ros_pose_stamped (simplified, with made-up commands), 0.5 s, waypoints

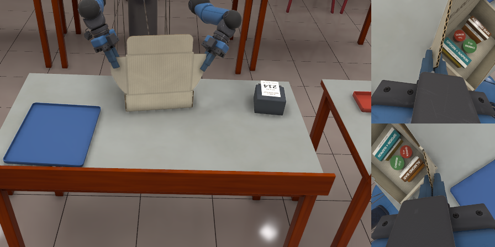R 669 -91 212, 25 41 -88, 86 -51 0, 6. L 630 245 177, 46 -54 -71, -75 -66 1, 6. Base. Camera 2048 33 1045, -77 9 -63, 7 100 5
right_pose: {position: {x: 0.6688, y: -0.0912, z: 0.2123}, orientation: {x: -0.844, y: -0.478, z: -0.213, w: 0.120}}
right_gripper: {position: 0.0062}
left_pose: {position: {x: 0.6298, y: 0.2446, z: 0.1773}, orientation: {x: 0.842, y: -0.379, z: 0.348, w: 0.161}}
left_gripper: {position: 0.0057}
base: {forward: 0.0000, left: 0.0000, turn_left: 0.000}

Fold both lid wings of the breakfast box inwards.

right_pose: {position: {x: 0.6563, y: -0.0800, z: 0.2131}, orientation: {x: -0.917, y: -0.314, z: -0.231, w: 0.078}}
right_gripper: {position: 0.0000}
left_pose: {position: {x: 0.6163, y: 0.2276, z: 0.1780}, orientation: {x: 0.897, y: -0.221, z: 0.370, w: 0.095}}
left_gripper: {position: 0.0005}
base: {forward: 0.0000, left: -0.0001, turn_left: 0.000}
